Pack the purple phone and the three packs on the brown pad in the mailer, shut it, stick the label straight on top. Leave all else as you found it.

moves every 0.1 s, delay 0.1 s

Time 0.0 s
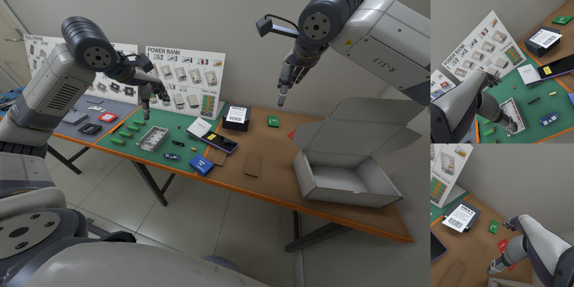C547 R550550356500600500533500594096t515488623i521606624m504606625r487607622l472604602e603530283 L449564358500600500467500405096t515512623i521394624m504394625r488393622l472396602e378561306

hold
R500499500 L500499500
R500495500e500495500 L500495500e500495500
R500490500e500490500 L500490500e500490500
R500485500e500485500 L500485500e500484499
R500481500e500481500 L500481500e500480499
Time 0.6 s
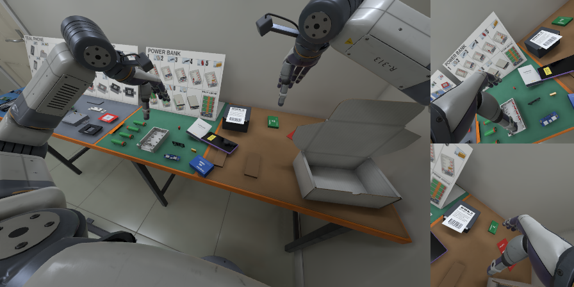C547 R550550356500600500533500594096t515488623i521606624m504606625r487607622l472604602e602529282 L449563358500600500467500405096t515512623i521394624m504394625r488393622l472396602e379560306

R500477500e500477500 L500477500e500478501
R500473500e499475500 L500472500e502477503
R500473500e499475500 L500473500e502477503
R500477500e500477500 L500477500e501478501
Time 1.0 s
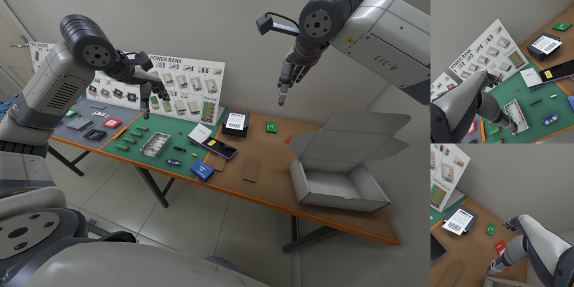C547 R550549356500600500533500594096t515488623i521606624m504606625r487607622l472604602e602528283 L449562358500600500467500405096t515512623i521394624m504394625r488393622l472396602e379560307

R500477500e500477500 L500478500e500478500
R500477500e500477500 L500477500e500477500
R500477500e500477500 L500477500e500477500
R500477499e500478500 L500477500e500478500
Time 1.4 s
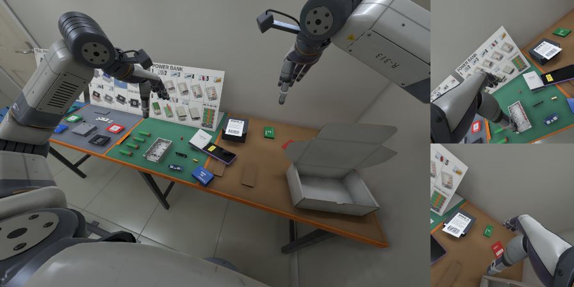C547 R550548356500600500533500594096t515488623i521606624m504606625r487607622l472604602e602529282 L449562358500600500467500405096t515512623i521394624m504394625r488393622l472396602e379561307

R500478500e500478500 L500478500e500478500
R500479500e500478500 L500479500e500478500
R500480500e500479500 L500480500e499478499
R500478500e500479500 L500479500e500479500
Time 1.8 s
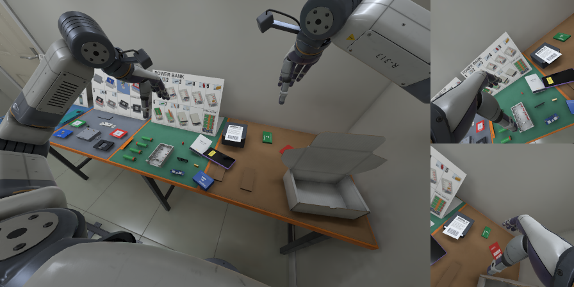C547 R550548356500600500533500594096t515488623i521606624m504606625r487607622l472604602e602529283 L449562358500600500467500405096t515512623i521394624m504394625r488393622l472396602e379561307

R500479500e500479500 L500479500e500479500
R500479500e500478500 L500479500e500479500
R500479500e500479500 L500479500e500479500
R500479500e500479500 L500479500e500479500
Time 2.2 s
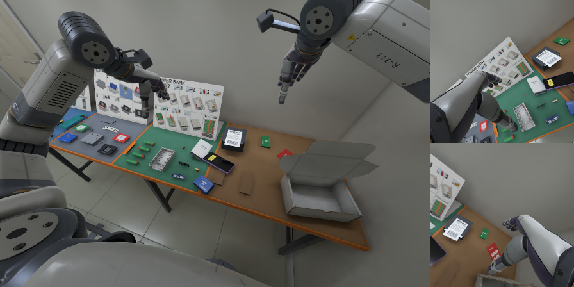C547 R550548356500600500533500594096t515488623i521606624m504606625r487607622l472604602e602529282 L449562358500600500467500405096t515512623i521394624m504394625r488393622l472396602e379561307

R500479500e500479500 L500479500e500479500
R500479500e500479500 L500479500e500479500
R500479500e500479500 L500479500e500479500
R500479500e500479500 L500479500e500479500
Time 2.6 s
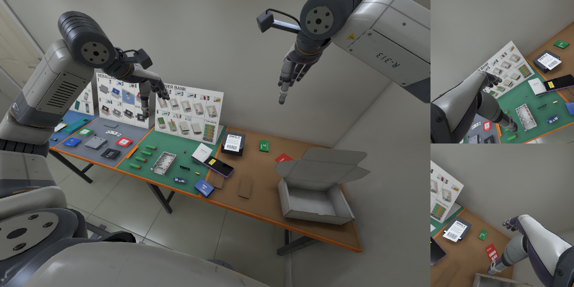C547 R550548356500600500533500594096t515488623i521606624m504606625r487607622l472604602e602529282 L449562358500600500467500405096t515512623i521394624m504394625r488393622l472396602e379561307

R500480500e500480500 L500479500e500479500
R500481500e500481500 L500481500e500480500
R500483500e500482500 L500483500e499481498
R500488500e502485500 L500488500e497482496
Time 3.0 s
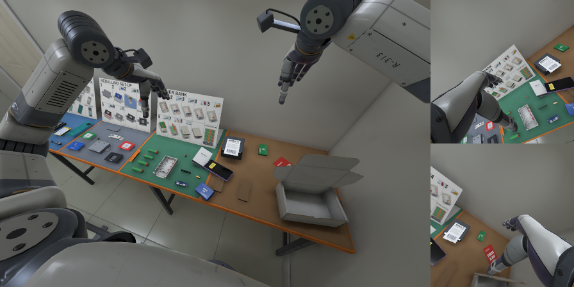C547 R550548356500600500533500594096t515488623i521606624m504606625r487607622l472604602e602529282 L449562358500600500467500405096t515512623i521394624m504394625r488393622l472396602e379561307

R500494500e501491500 L500493500e498488496
R500498500
hold
hold
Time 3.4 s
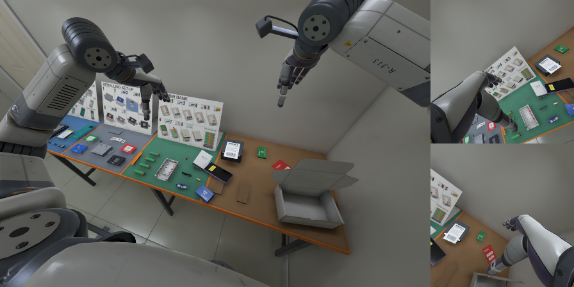C547 R550550356500600500533500594096t515488623i521606624m504606625r487607622l472604602e603531283 L449564358500600500467500405096t515512623i521394624m504394625r488393622l472396602e378561306

hold
hold
hold
R499500500
R498501501500501502500
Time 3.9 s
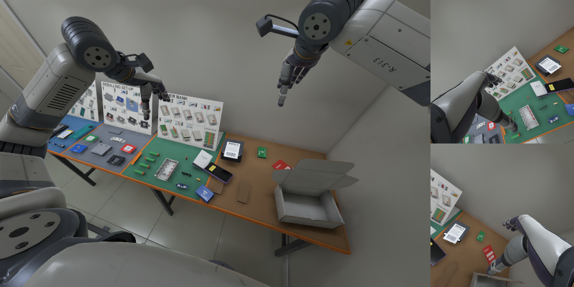C547 R549550356500600500533500594096t515488623i521606624m504606625r487607622l472604602e602530283 L449564358500600500467500405096t515512623i521394624m504394625r488393622l472396602e378561306

R496503501501502505500
R494505501501502508500e505503497
R491506500501503511500e506502496
R489506500501505514500e506502496
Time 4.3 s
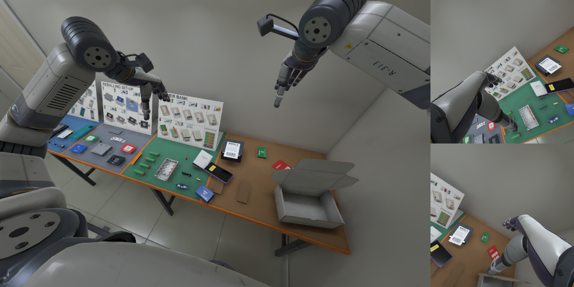C547 R546552356490599502536502593096t515488623i521606624m504606625r487607622l472604602e604532282 L449564358500600500467500405096t515512623i521394624m504394625r488393622l472396602e378561306

R486508500501506517500e508506495
R484508500501507520500e508506495
R482508499500508523500e509507494
R481507498498510526500e510508493
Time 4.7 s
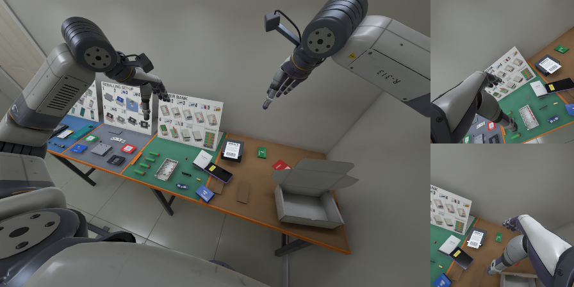C547 R539555356463593506543512590096t515488623i521606624m504606625r487607622l472604602e607534280 L449564358500600500467500405096t515512623i521394624m504394625r488393622l472396602e378561306

R480507496496512529500e511509492
R479505495495513531500e512509491
R479503494493514534500e513511490
R480501493490515536500e513510489
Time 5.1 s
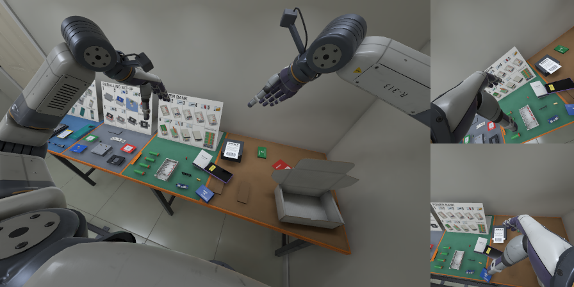C547 R529556355428569510548538579096t515488623i521606624m504606625r487607622l472604602e611538276 L449564358500600500467500405096t515512623i521394624m504394625r488393622l472396602e378561306

R482499492487517538500e514512488
R484496492484518540500e513512488
R487495491480518542500e514512486
R491493491477518543500e514512485
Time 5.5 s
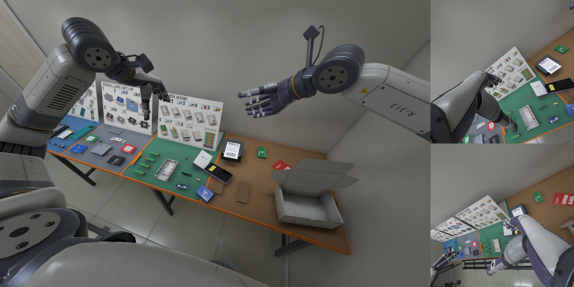C547 R521554352405523522532576556096t515488623i521606624m504606625r487607622l472604602e617542271 L449564358500600500467500405096t515512623i521394624m504394625r488393622l472396602e378561306

R495492492474519544500e513512485
R500492493472519545500e512510484
R501500499499500501500
R500500499
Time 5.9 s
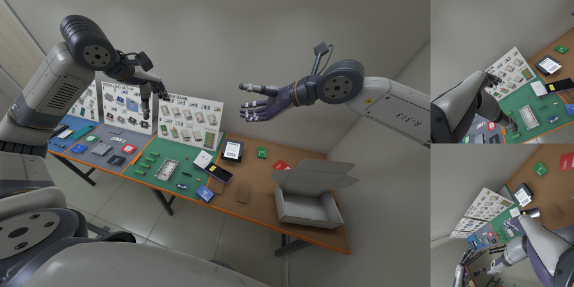C547 R520552351404509527521586547096t515488623i521606624m504606625r487607622l472604602e619544270 L449563358500600500467500406096t515512623i521394624m504394625r488393622l472396602e379561306

hold
hold
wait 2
R498501501499501502500
R494503500497501507500
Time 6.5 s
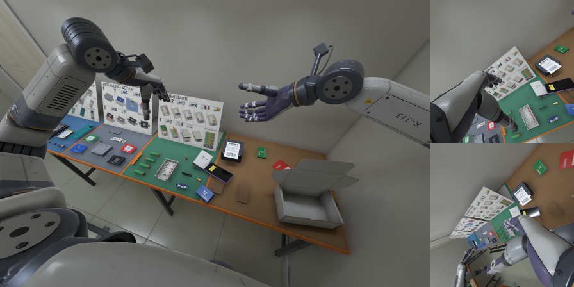C547 R519552351404508528520587546096t515488623i521606624m504606625r487607622l472604602e618544270 L449564358500600500467500405096t515512623i521394624m504394625r488393622l472396602e378561306

R489505499495502512500
R484506498492503516500e498511503
R479507498489503521500e497515504
R476508497485504526500e497521504
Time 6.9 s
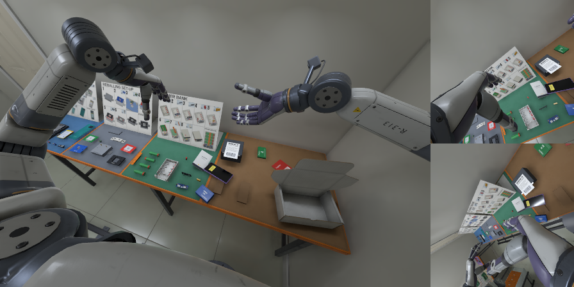C547 R514554351405493531505593538096t515488623i521606624m504606625r487607622l472604602e618548271 L449564358500600500467500405096t515512623i521394624m504394625r488393622l472396602e378561306

R477509497482505531500e494528505
R478509496478506535500e495530503
R479510496475507538500e493533503
R482511497471508540500
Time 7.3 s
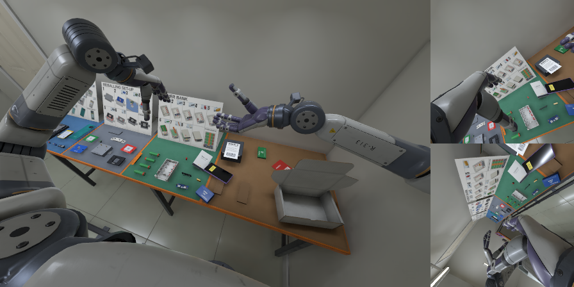C547 R505556350419461544463592513096t515488623i521606624m504606625r487607622l472604602e615558273 L449564358500600500467500405096t515512623i521394624m504394625r488393622l472396602e378561305

R486513498469508543500
R491516498466508546500
R496520498464508547500e487546494
R501524499463508548500e485545492
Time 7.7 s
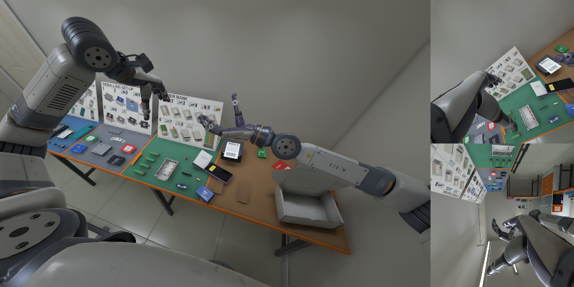C547 R501562350462450578411543484096t515488623i521606624m504606625r487607622l472604602e610577273 L449564358500600500467500405096t515512623i521394624m504394625r488393622l472396602e378561306

R504529498463509549500e484545489
R508534497463509548500e484543487
R510538494465510547500e484540485
R511542492466511546500e483538484
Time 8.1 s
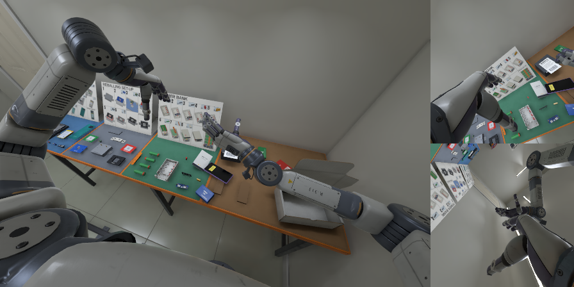C547 R506577350498485599406468493096t515488623i521606624m504606625r487607622l472604602e604594268 L449564358500600500467500405096t515512623i521394624m504394625r488393622l472396602e378561306

R511544489468512544500e482535482
R511546486471513541500e483532481
R510544483474513537500e484528482
R509541481477513532500e485525483
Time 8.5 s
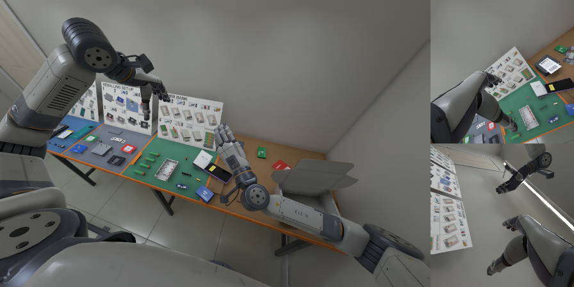C547 R511598344511531595442424531096t515488623i521606624m504606625r487607622l472604602e597608260 L449564358500600500467500405096t515512623i521394624m504394625r488393622l472396602e378561306

R508537481480513528500e486521484
R506533482483512524500e487517486
R505527483486511519500e489514488
R503520486490509513500e491510491
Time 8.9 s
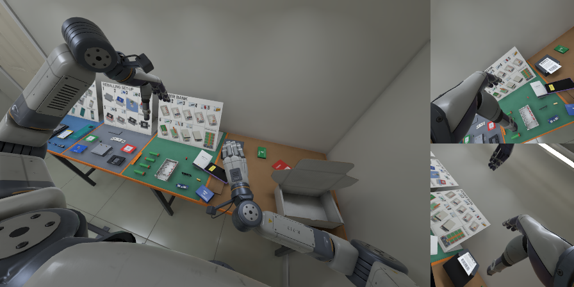C547 R513613336510557582479421557096t515488623i521606624m504606625r487607622l472604602e592615254 L449564358500600500467500405096t515512623i521394624m504394625r488393622l472396602e378561306

R502514490493506509500e494507494
R501508495496503505500e497504497
hold
hold
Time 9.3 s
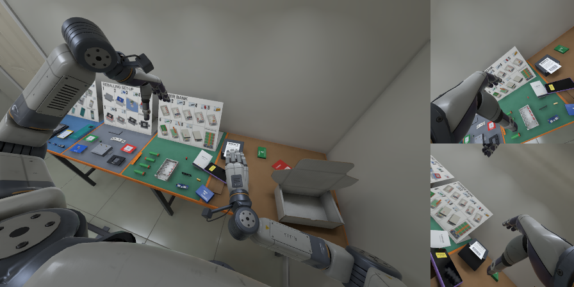C547 R514617333509563577489424564096t515488623i521606624m504606625r487607622l472604602e591617252 L449564358500600500467500405096t515512623i521394624m504394625r488393622l472396602e378561306

R499500500500501500500t500501500i500499500m500499500r500499500l500499500 L500502500
R494503499498502503500t500512501i500488501m500488500r500488500l500491505 L499510498500499500500
R488507499496504506500t500512501i500486501 L497521496500498500500
R480511498493506509500t500514501i500487500m500488500r500489500 L495532494500497500500
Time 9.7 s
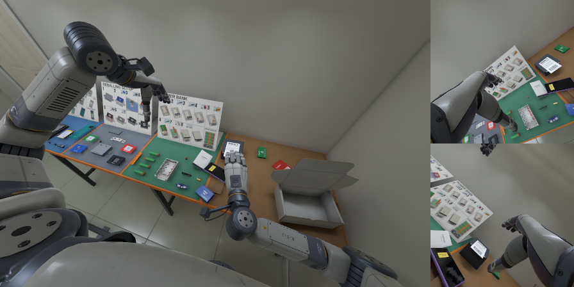C547 R511618333508565575494425566083t515498624i521594625m504597625r488597622l472598606e586619252 L449568358500600500469500405096t515512623i521394624m504394625r488393622l472396602e376561303

R474514497491508511500t500513500i500488500m500488500r500488500l501490503 L494538494500496500500
R472515497490509512500t500513500i500488500m500488500r500488500l501489502e458514501 L495540494500496500500
R473515497490510512500t500512500i500488500m500488500r500488500l500487501e459512500 L495540494500496500500
R478516495490510513500t500510500i500495500m500489500r500489500l500491499 L496541493500496500500
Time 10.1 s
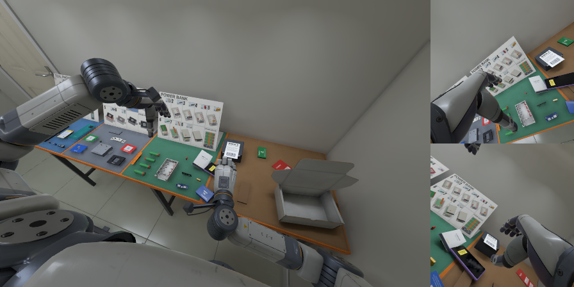C547 R501625332505576565515435575053t515513624i521579625m504582625r488583622l473583610e570625252 L447584355500600500474500403096t515512623i521394624m504394625r488393622l472396602e370557293

R484516491491509513500t500503500i500495500m500495500r500495500l500497500 L495541493500496499500
R493516486492509514500t500502500m500496500r500496500l500497500 L495540493500496499500
R501516481492509514500t500501500i500498500m500499500 L495539493501496500500
R510516477493509514500t501512498i500494499m500496499 L496540494501496500500
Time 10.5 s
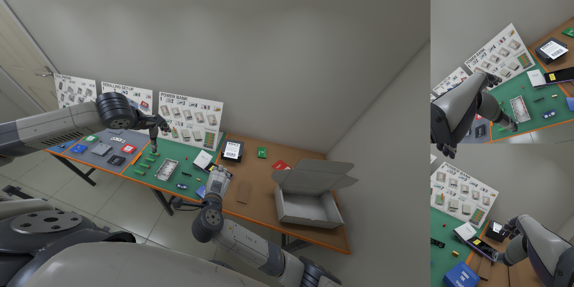C547 R497632326497584555537450578042t515518625i521575625m504575625r488576622l473577609e561630246 L445601353500600500479500402096t515512623i521394624m504394625r488393622l472396602e367551287

R518517473493509515500t500504500i500497500m500498500e510508469 L496541494500496500500
R525517469494509515500t500499500i500501500m500499500e519506465 L496540494500496500500
R531517466494509515500e524504460 L496539494500496500500
R532516465495509515500m500501500e526502458 L496532495500497500500
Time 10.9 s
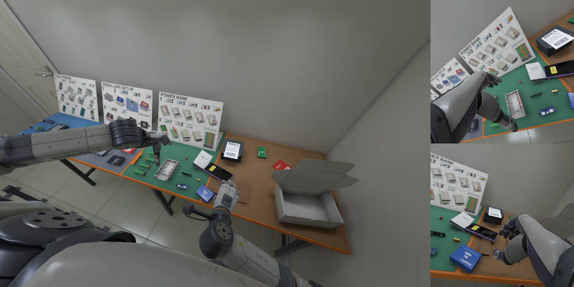C547 R505639313485586548556467576038t515521624i521574625m504574625r488575622l473577609e568633231 L443618350500600500485500401096t515512623i521394624m504394625r488393622l472396602e366552286

R530515467495509514500e525499459 L497524496500497500500
R524513474496507511500e520496467 L498514497
R516509482497505507500e515496477 L499505499
R508505491498503504500
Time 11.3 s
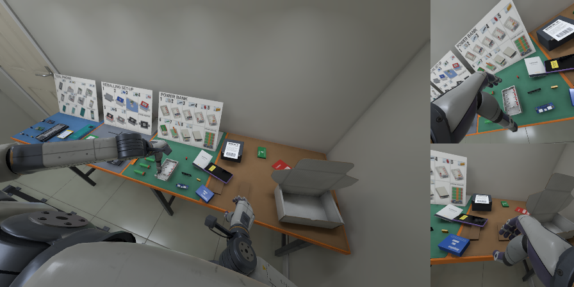C547 R514644303476585546567480572040t515520624i521574625m504574625r488575622l473577609e575632219 L442625349500600500488500401096t515512623i521394624m504394625r488393622l472396602e367554287

R503502497
hold
hold
hold
B500500497
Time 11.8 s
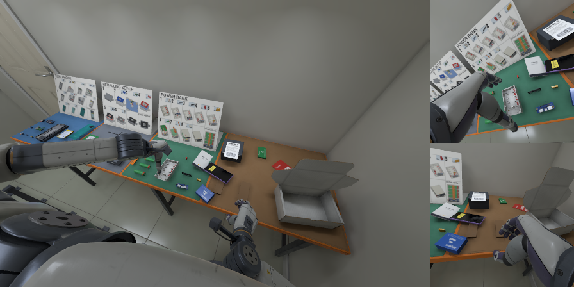C547 R516644301475585545569483571040t515520624i521574625m504574625r488575622l473577609e577631216 L442625349500600500488500401096t515512623i521394624m504394625r488393622l472396602e367554287

B500502487
B500504473
B500507459
B500508448
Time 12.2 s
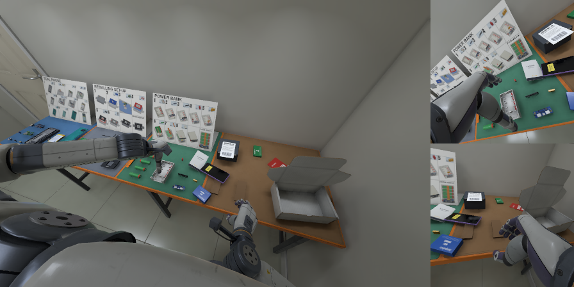C547 R516644301475585545569483571040t515520624i521574625m504574625r488575622l473577609e577631217 L442624349500600500488500401096t515512623i521394624m504394625r488393622l472396602e366554285

B499510439
B498511433
B498511427
B498511426
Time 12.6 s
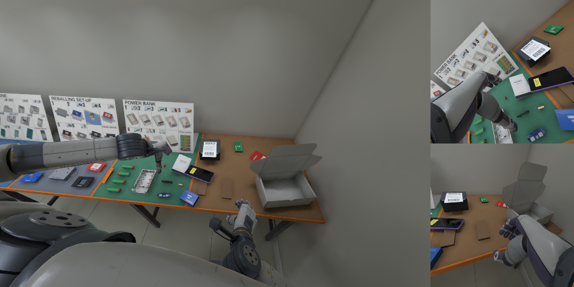C547 R516644301475585545569483571040t515520624i521574625m504574625r488575622l473577609e577631216 L442624349500600500488500401096t515512623i521394624m504394625r488393622l472396602e367554287

B497511429
B497510434
B497508440
B496506451
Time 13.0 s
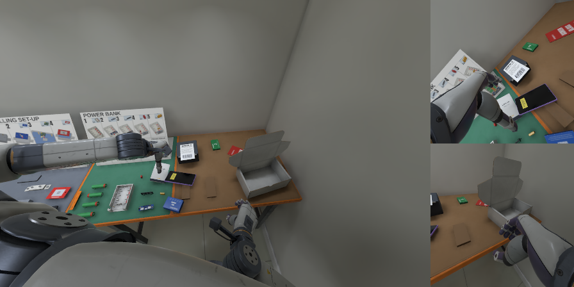C547 R516644301475585545569483571040t515520624i521574625m504574625r488575622l473577609e578631218 L442625349500600500488500401096t515512623i521394624m504394625r488393622l472396602e366554284

B497505463
B499504476
B499502489
hold
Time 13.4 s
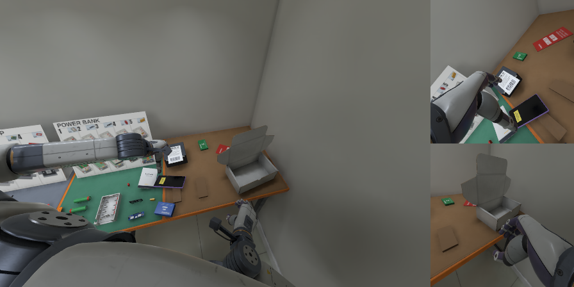C547 R516644301475585545569483571040t515520624i521574625m504574625r488575622l473577609e577631216 L442624349500600500488500401096t515512623i521394624m504394625r488393622l472396602e366554287

hold
hold
hold
hold
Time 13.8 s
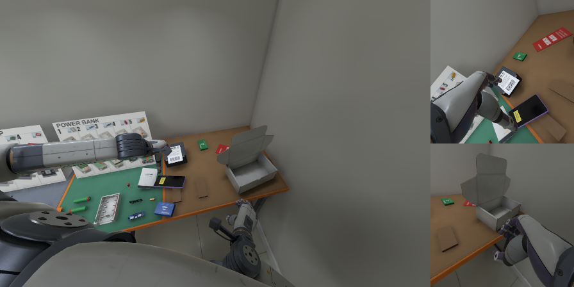C547 R516644301475585545569483571040t515520624i521574625m504574625r488575622l473577609e577631216 L442624349500600500488500401096t515512623i521394624m504394625r488393622l472396602e367554287

hold
hold
hold
Lr500501500
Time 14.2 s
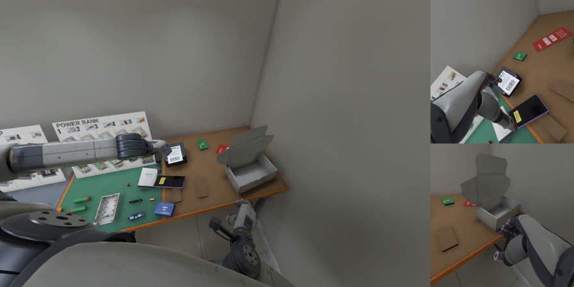C547 R516644301475585545569483571040t515520624i521574625m504574625r488575622l473577609e577631216 L442624349500600500488500401096t515512623i521394624m504394625r488393622l472396602e367554287

Li501500500m501500500r500518501l500505503
Li502500500r501548490l503533506
Li502500500m502500500r502562461l507560489
Lr502542450l507556460
